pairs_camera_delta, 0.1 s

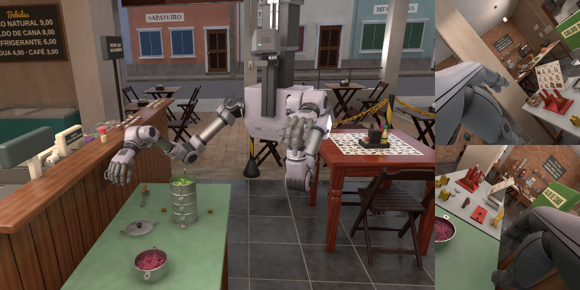R -386 152 1301, -5 100 4, -23 3 -97, 43, tips 15 18 125, 23 76 126, 5 75 125, -13 76 122, -34 76 109. L 215 6 926, -26 94 -21, 47 31 83, 96, tips 15 12 123, 26 -105 124, 5 -106 125, -16 -106 122, -40 -102 103. Base. Camera 1601, -3 -95 -31

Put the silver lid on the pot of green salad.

R: position x=+1 y=+8 z=+9 rotation rx=+0.4 ry=-1.9 rz=-0.7 grip=-1 thumb thumb_x=+0 thumb_y=+0 thumb_z=+0 index index_x=+0 index_y=+0 index_z=+0 middle middle_x=+0 middle_y=+0 middle_z=+0 ring ring_x=+0 ring_y=+1 ring_z=+0 little little_x=+0 little_y=+0 little_z=+0 | L: position x=+0 y=+0 z=+0 rotation rx=+0.0 ry=+0.0 rz=-0.1 | base forward=+0 left=+0 turn_left=+0.0
